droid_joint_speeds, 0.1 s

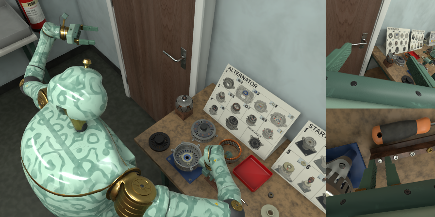R joints 61 43 -91 95 -141 84 33, 418 -224 46, 1 -1 -100, 0 -100 1, 18. L joints -15 59 51 81 -79 94 -87, 383 566 408, 77 -62 -15, -61 -78 12, 110. Torso joints 462. Base. Camera -71 -521 1283, 38 47 -80, 76 -65 -3

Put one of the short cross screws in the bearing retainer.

[0.01, 0.00, 0.00, 0.01, 0.01, 0.01, -0.01, 1.00, 0.00, 0.00, 0.00, 0.00, 0.00, 0.00, 0.00, 0.00, 0.000, 0.000, 0.000, 0.00]
